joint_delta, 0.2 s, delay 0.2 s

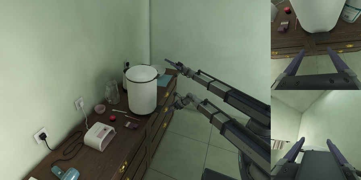R joints 34 138 141 125 -85 -94, 741 -403 392, 53 62 57, 76 -65 0, 80. L joints -38 69 99 -30 -57 47, 660 -184 83, 68 -1 -73, -1 -100 0, 80. Torso joints 567. Camera 362 858 1020, 40 -72 -57, -89 -46 -5

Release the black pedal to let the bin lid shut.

done
